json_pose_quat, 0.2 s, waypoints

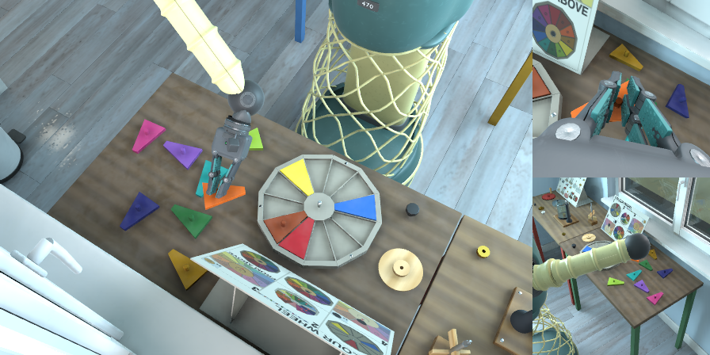R 790 -91 915, 79 11 -60, 18 -98 6, 13. Camera 1171 336 1977, -39 -28 -88, -53 85 -4
{"arm": {"position": [0.790, -0.091, 0.915], "rotation": [0.014, -0.890, -0.093, -0.447], "gripper": 0.013}}

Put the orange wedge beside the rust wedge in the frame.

{"arm": {"position": [0.767, -0.044, 0.915], "rotation": [-0.008, -0.889, -0.062, -0.453], "gripper": 0.000}}
